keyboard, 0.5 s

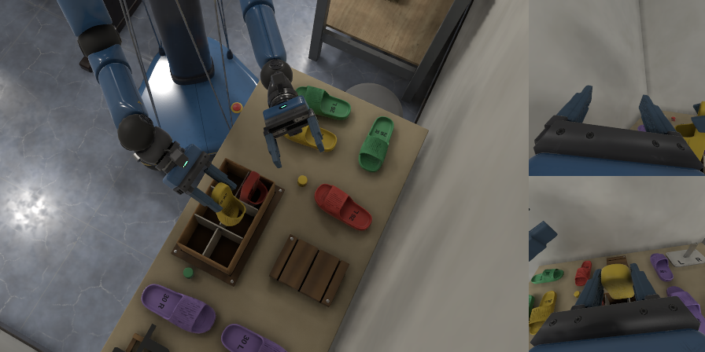R -87 1081 315, 77 41 -49, -50 -9 -86, 48. L 71 1013 390, 18 -27 -95, -91 31 -27, 84. Base. Camera 1367, 0 95 32, 100 0 0

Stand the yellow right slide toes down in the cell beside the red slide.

R> d17 f30 w6 i7 q2 j10 x3 L> d68 f66 w42 i12 e4 l7
